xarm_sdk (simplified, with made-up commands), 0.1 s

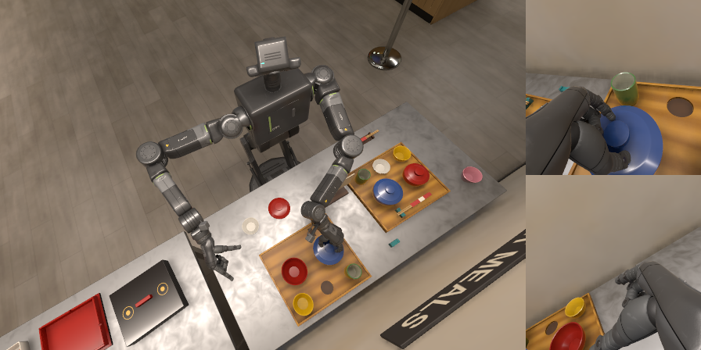R 487 -462 270, 54 62 -57, 75 -66 -1, 68, tips 15 -10 124, 15 102 125, 6 44 74, -10 40 66, -21 39 60. L 607 -101 114, 24 -23 -94, -76 -65 -3, 32, tips 15 -14 124, 15 -78 125, 6 -44 67, -10 -42 59, -22 -41 53. Base. Camera 649 -327 1215, -40 12 -91, 48 87 -10
right.set_servo_cartesian([487.1, -461.9, 270.3, -178.7, -55.4, 47.7])
right.set_gripper_position(603)
right.move_thumb(14.8, -10.1, 123.6)
right.move_index(15.2, 102.4, 124.8)
right.move_middle(6.2, 43.6, 74.5)
right.move_ring(-9.5, 39.7, 66.0)
right.move_little(-21.1, 38.9, 59.7)
left.set_servo_cartesian([606.9, -100.6, 114.1, -177.9, -19.5, -50.2])
left.set_gripper_position(284)
left.move_thumb(14.7, -13.7, 124.1)
left.move_index(15.0, -78.0, 125.2)
left.move_middle(6.3, -43.6, 67.3)
left.move_ring(-9.8, -41.7, 59.2)
left.move_little(-22.1, -40.7, 53.3)
base.move(0.0, 0.0, 0.0)

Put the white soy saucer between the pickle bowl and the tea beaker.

right.set_servo_cartesian([490.6, -514.0, 242.2, -178.9, -53.1, 47.9])
right.set_gripper_position(605)
right.move_thumb(14.6, -10.2, 123.9)
right.move_index(15.2, 104.1, 124.9)
right.move_middle(6.3, 43.6, 74.4)
right.move_ring(-9.6, 39.8, 65.9)
right.move_little(-21.6, 39.4, 60.4)
left.set_servo_cartesian([607.3, -99.9, 120.7, -177.9, -19.5, -50.2])
left.set_gripper_position(290)
left.move_thumb(14.8, -13.8, 124.1)
left.move_index(15.0, -78.4, 125.2)
left.move_middle(6.3, -43.7, 73.2)
left.move_ring(-9.9, -40.6, 62.5)
left.move_little(-21.5, -39.7, 56.4)
